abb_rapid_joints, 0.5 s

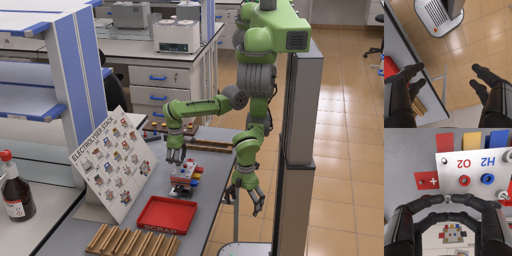R joints -35 -25 72 54 43 -125 3, 393 21 93, 0 0 -100, 25 97 0, 10, tips 18 -13 130, 18 13 131, -18 6 128, -18 -7 128. L joints 78 -57 44 125 58 -145 -54, 113 347 131, 0 0 -100, -83 56 0, 93, tips 18 54 147, 18 -54 147, -18 -55 146, -18 55 147. Torso joints 832. Base. Camera 180 1517 1076, 8 -88 -48, -100 -8 -4
T_ROB_R: MoveAbsJ [-35.0,-25.5,71.9,53.7,43.5,-124.5,3.1], vmax, fine, tool0;
T_ROB_R: g_MoveTo 9.9;
T_ROB_R: Set_thumb [18.4,-13.1,130.5];
T_ROB_R: Set_index [18.4,12.8,130.5];
T_ROB_R: Set_middle [-18.4,6.0,127.5];
T_ROB_R: Set_ring [-18.4,-6.6,127.8];
T_ROB_L: MoveAbsJ [77.7,-57.0,43.9,124.6,58.1,-145.4,-53.5], vmax, fine, tool0;
T_ROB_L: g_MoveTo 92.6;
T_ROB_L: Set_thumb [18.4,54.2,146.6];
T_ROB_L: Set_index [18.4,-54.4,146.7];
T_ROB_L: Set_middle [-18.4,-54.6,146.5];
T_ROB_L: Set_ring [-18.4,54.8,146.5];
Set_torso [831.6];
Set_base [0.0,0.0,0.0];

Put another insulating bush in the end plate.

T_ROB_R: g_MoveTo 17.5;
T_ROB_R: Set_thumb [18.4,-18.5,130.8];
T_ROB_R: Set_index [18.4,18.0,130.9];
T_ROB_R: Set_middle [-18.4,12.7,128.4];
T_ROB_R: Set_ring [-18.4,-13.3,128.6];
T_ROB_L: g_MoveTo 92.9;
T_ROB_L: Set_thumb [18.4,54.1,146.6];
T_ROB_L: Set_index [18.4,-54.9,146.6];
T_ROB_L: Set_middle [-18.4,-55.1,146.4];
T_ROB_L: Set_ring [-18.4,55.5,146.4];
